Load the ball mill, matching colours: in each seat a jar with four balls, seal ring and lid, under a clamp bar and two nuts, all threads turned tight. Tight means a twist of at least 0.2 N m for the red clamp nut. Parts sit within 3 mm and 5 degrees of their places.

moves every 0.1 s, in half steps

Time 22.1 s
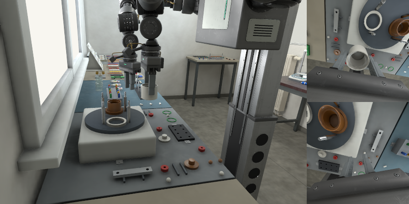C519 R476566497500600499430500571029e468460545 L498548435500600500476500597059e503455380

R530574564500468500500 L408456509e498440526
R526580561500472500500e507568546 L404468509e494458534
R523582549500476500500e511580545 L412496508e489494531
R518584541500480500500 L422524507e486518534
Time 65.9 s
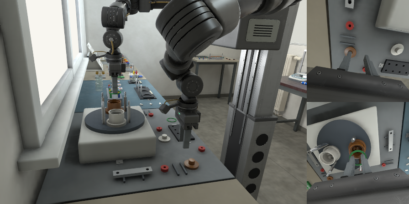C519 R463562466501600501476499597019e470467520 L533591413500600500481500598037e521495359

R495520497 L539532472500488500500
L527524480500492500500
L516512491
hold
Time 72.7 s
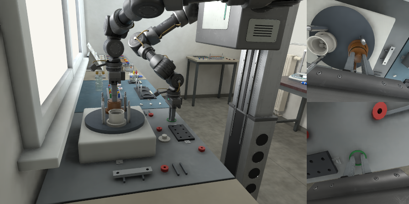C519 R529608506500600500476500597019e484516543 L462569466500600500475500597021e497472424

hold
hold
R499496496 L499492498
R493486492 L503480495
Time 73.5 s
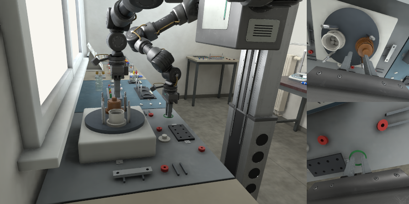C519 R524599500500600500476500597019e480509537 L466562461499600500475500597034e496466414

R448432437 L550464427
R443434430e469416445 L557474418
R441436429e471408444 L561482410499500498526
R439436430e479414454 L562484408
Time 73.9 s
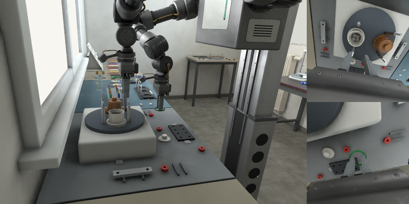C519 R510584484500600500476500597019e474492526 L479556441499600500475500597042e498461393

R438436428e487428466 L564484407
R441438429e492436469 L565486409
R441438431 L563486410
R439438430 L562486408
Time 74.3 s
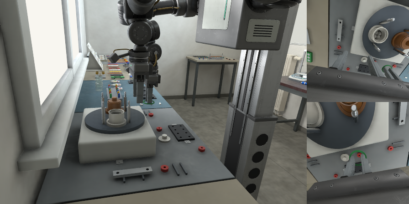C519 R497570469500600500476500597019e472478518 L492553422499600500475500597060e506457372

R439438430e504424461 L564486407
R441440429e510424453 L564488407
R438444426e513442451 L558488415
R437454424e517464450 L551488426
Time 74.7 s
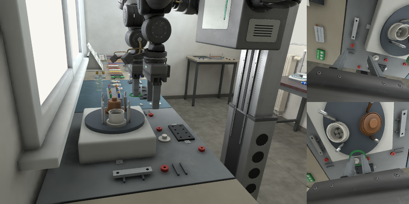C519 R484558454500600501476499597019e474464509 L505550403500600500475500597060e519455353

R439474430e522478446 L539490445
R443496435e525500443 L527494460
R451516447498500501500e524518450 L515498476
R460528456e525526454 L507498489
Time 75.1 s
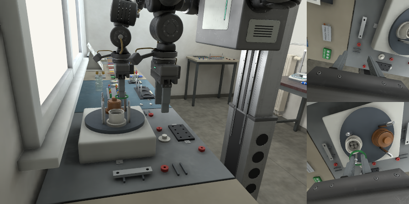C519 R473558440501600500476500597019e479463497 L510549395500600500475500597060e528454344

R471534470e520536466
R484536484e515532476
R494528496e506524487
R497512499
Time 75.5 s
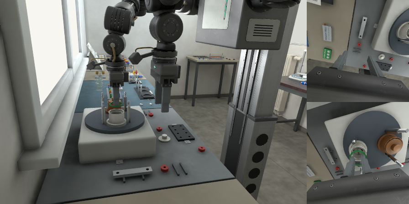C519 R469564437500600500476500597019e482468491 L510549395500600500475500597060e528454344

hold
hold
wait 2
R503514501
R503526501
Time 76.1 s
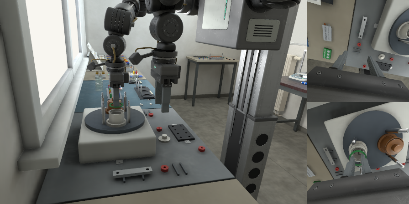C519 R470565437500600500476500597019e482470491 L510549395500600500475500597060e528454344

R500534500
R500532500
R502526499
R500516500
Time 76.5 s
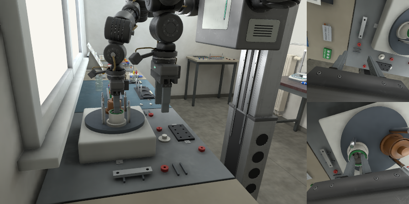C519 R470572437500600500476500597019e484474490 L510549395500600500475500597060e528454344

hold
R500502500
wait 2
R500500500500500500494
R500498500 L501502502502500499478
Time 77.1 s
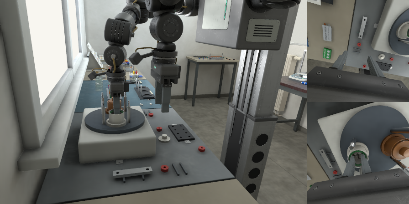C519 R470573437500600500476500597019e484475490 L510549395500600500475500597060e528454344

R500486500500500500493 L502508512
R501470504 L503518522500500500500
R499462515 L504528539
R494462532 L506538551
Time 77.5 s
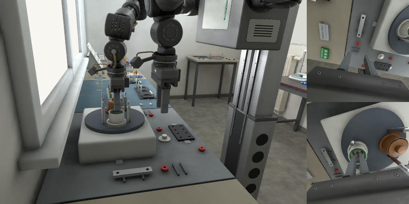C519 R470568438500600500476500597012e482471492 L510553399500600500475500597038e525457347

R492462551 L507550565e445538556
R488466567 L508560575
R486478587 L509562579
R485494602500500500528 L511562578
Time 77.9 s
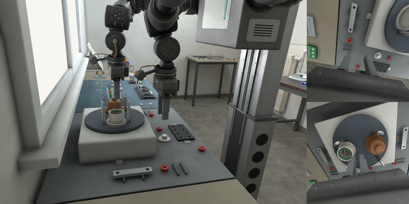C519 R468561449500600500475500597012e474466507 L512563412501600500475500597038e513467360

R486504606 L511562578
R486512606 L511562578
R486522604e480504591 L509562579
R486532599e486510585 L509562577
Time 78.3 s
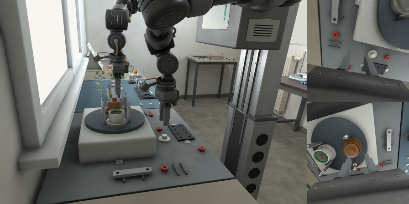C519 R465563471499600500476500597040e469466528 L514576429501600500475500597038e505481377

R486542593e492518578 L511562577
R486552591 L511560577
R486562587 L509554566
R488570586 L508546556
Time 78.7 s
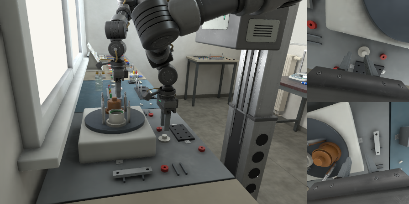C519 R462574494500600500476500597040e468471544 L517591446501600500475500597038e503494394

R488574580 L506532542
R489574575 L503522528e501516534
R490568564 L502512514
R492558553
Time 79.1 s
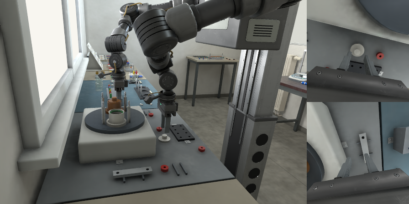C519 R460590510500600500475500597040e470481556 L518596453500600500475500597038e504498401

R495542537500500500500
R497528524 L499500498
R498516513
hold
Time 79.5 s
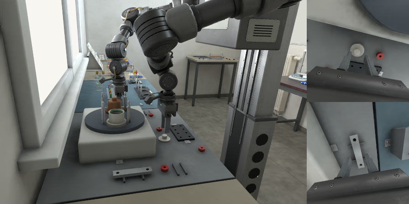C519 R459597516500600500475500597040e472485559 L518596453500600500475500597038e504498401

hold
hold
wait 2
L499514498
L499526496
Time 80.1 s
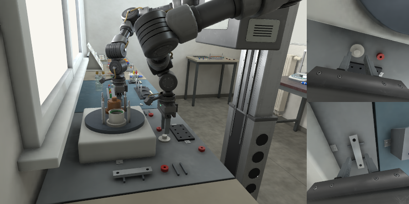C519 R459597516500600500475500597040e472485559 L518598453500600500475500597038e504499401

L501532496
L499532496
L500526500
L500518500
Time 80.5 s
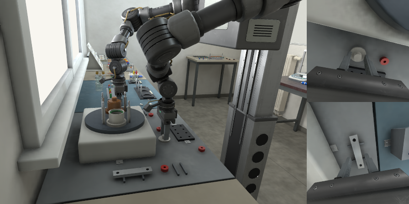C519 R459597516500600500475500597040e472485559 L517604453500600500475500597038e506503401

hold
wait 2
L500500500500500500474
hold
hold
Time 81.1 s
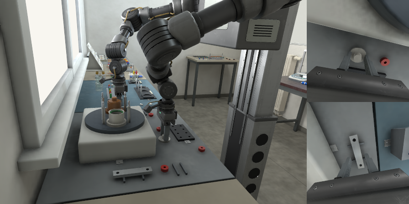C519 R459597516500600500475500597040e472485559 L517605453500600500475500597033e506504401

hold
hold
hold
L500492500
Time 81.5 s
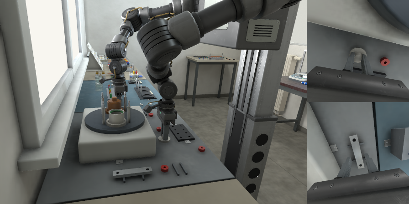C519 R459597516500600500475500597040e472485559 L517605453500600500475500597021e506504401

L497478499
L495460497
L491444497
L486428496
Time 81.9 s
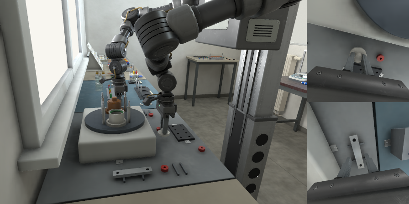C519 R459597516500600500475500597040e472485559 L516596452500600500475500597021e504499399

L481412494e475426494
L476402491
L470402491
L462408487
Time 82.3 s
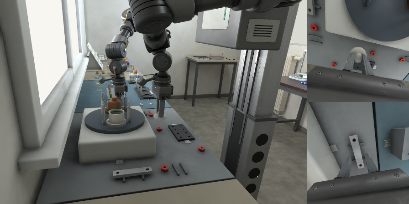C519 R459597516500600500475500597040e472485559 L510575450500600500475500597021e500483397

L455412485e489408487
L448418483e492400490
L441420482e500408481
L434426480e506428479
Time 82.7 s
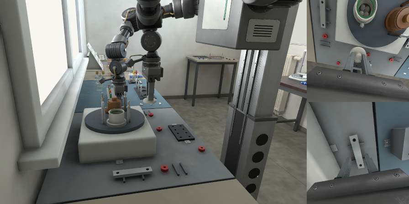C519 R459597516500600500475500597040e472485559 L500560447500600500475500597021e498463393

L429436477e508442479
L424454475
L420470474
L422490475
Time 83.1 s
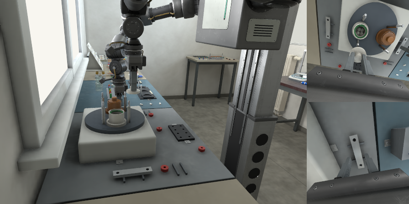C519 R459597516500600500475500597040e472485559 L482549442501600500475500597021e499454390

L427516478
L441534482
L455540485
L473538490
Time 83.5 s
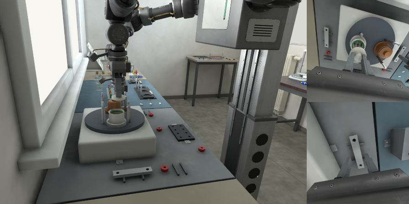C519 R459597516500600500475500597040e472485559 L470556438501600500475500597021e499458391

L488536496
L497526499
L500512500
hold
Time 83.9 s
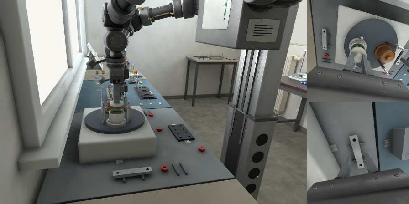C519 R459597516500600500475500597040e472485559 L469561438500600500475500597021e498462392

hold
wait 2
R499512498 L502512499
R497526499 L502526499
R497532499 L500534500
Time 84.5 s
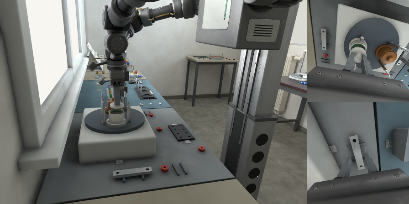C519 R459598515500600500476500597040e472487558 L470563438500600500475500597021e498464393

R498532501 L497532499
R500526500e508528497 L500526500
R502516499e507522502 L502516499
Re503512503
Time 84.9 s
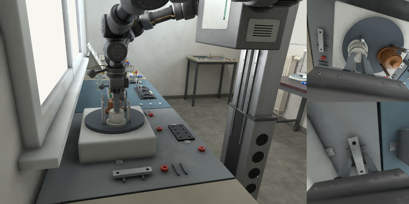C519 R458604515500600500475500597040e473492557 L469569438500600500475500597021e498468394

R500502500 L502502499
R500500500
hold
hold
hold
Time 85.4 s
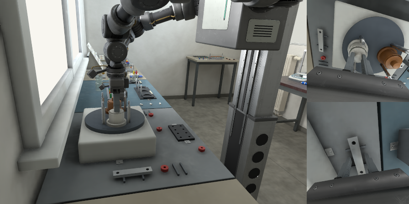C519 R458605515500600500475500597040e474493557 L469569438500600500475500597021e498469394

R500500500500500500474 L502502499500500500513
hold
hold
hold
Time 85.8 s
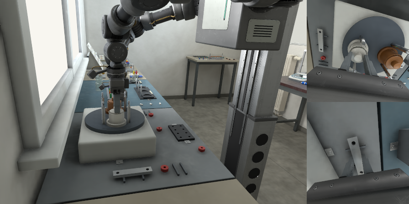C519 R458605516500600500476500597024e474493557 L470569438500600500475500597034e498469394

L500500500
hold
R500492500 L500492500
R501480497 L500478500
R501464489 L503468495e503470491
R502452480 L508468487
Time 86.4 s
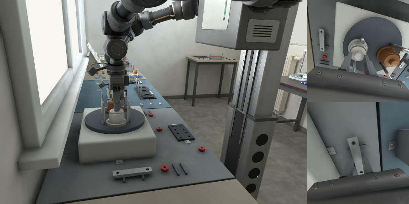C519 R458602515500600500475500597024e473490558 L470566437500600500475500597034e498466393

R505440469 L513474475
R505430456 L517484463
R505426444 L523504448
R505428431 L527526436
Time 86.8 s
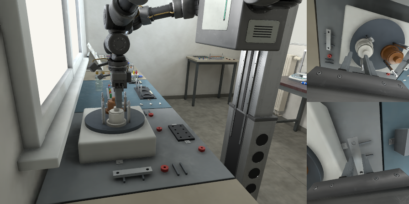C519 R459588506500600500476500597024e470482555 L473563430500600500475500597034e501463385

R507430426 L533546428
R507432426e490458438 L534558425
R507432426e493454441 L534564425500500500506
R505432427e496458438 L535566427
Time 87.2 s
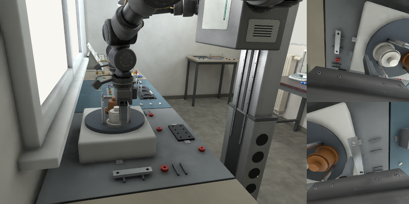C519 R460573491500600500475500597024e468473543 L479574414500600500475500597039e506469372

R508436428e499462439 L535568427
R507440426 L532568431
R508448428 L531566435
R503456434 L524554444e536546463
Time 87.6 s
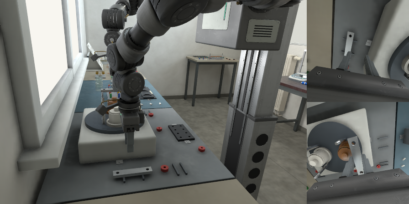C519 R461561475500600500476500597024e468466530 L486588400500600500475500597040e513478362

R504470448 L519546456e536542467
R505482463 L515534470e523526480
R503490478e506482475 L510520484
R501494491e502484487 L503508495
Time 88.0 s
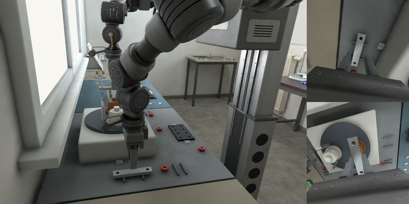C519 R462557466500600500475500597024e470463521 L489596392500600500475500597040e518485358

L500500500
hold
hold
hold
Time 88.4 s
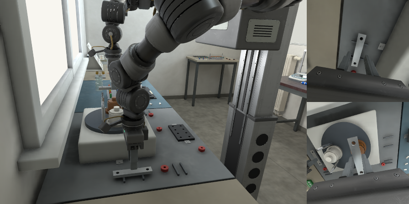C519 R462556466500600500475500597024e470462521 L489596392500600500475500597040e518485358

R501514502 L500512500
R501530502 L500526500
R501538502 L503534501
R500534500500498500500 L500532500501500502500
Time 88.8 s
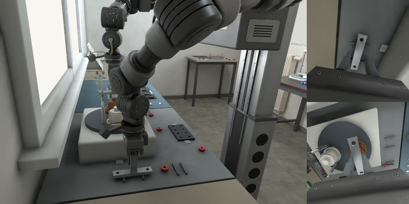C519 R462561466500600500476500597024e470466520 L489601392500600500475500597040e518488359

R500528500 L500524500
R500518500 L500516500
R502506499 L501508502
hold
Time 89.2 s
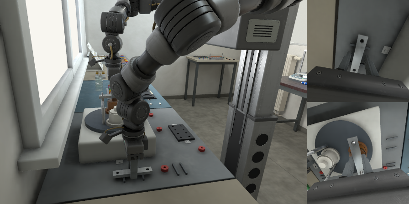C519 R462566466500600500475500597024e470469520 L489605392500600500475500597040e518491360

hold
hold
R500504500500500500512 L500498500500500500474
hold
L500500500
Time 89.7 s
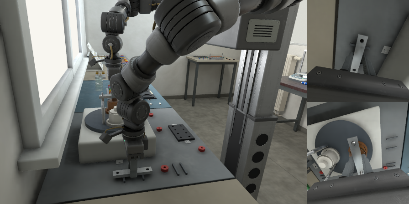C519 R462566466500600500475500597030e470469520 L489605392500600500475500597023e518491360

R500502500
hold
hold
R501492502 L500494500
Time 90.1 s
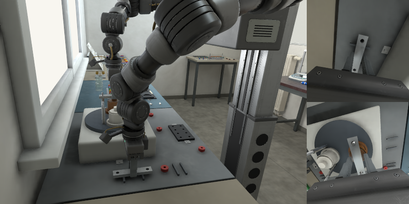C519 R462566466500600500475500597036e470469520 L489605392500600500475500597024e518491360

R503480503500498500500 L501482502
R510468511500490500500 L496466508
R518462523500478500500 L491452518
R527462537500466500500 L487438530
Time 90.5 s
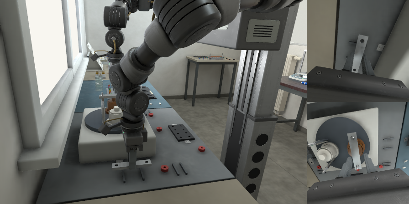C519 R464560468500600500467500594036e469464523 L488599394500600500475500597024e518487359

R537468549500456500500 L483428544
R545484561500446500500 L477424552
R552508569502438499500 L471428560e464454537
R555530572502434499506 L469432567
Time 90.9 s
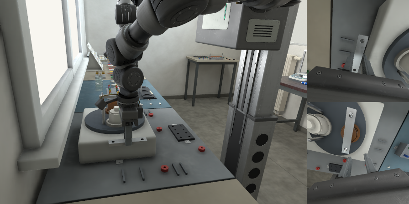C519 R473557480499600500434500575036e468460534 L484584404500600500475500597024e512478363

R557548572499432498500 L470432569
R557558570499434498500 L469432567
R554562568500436500500e501540540 L469432567
R554568567500436500500e502542533 L469434567
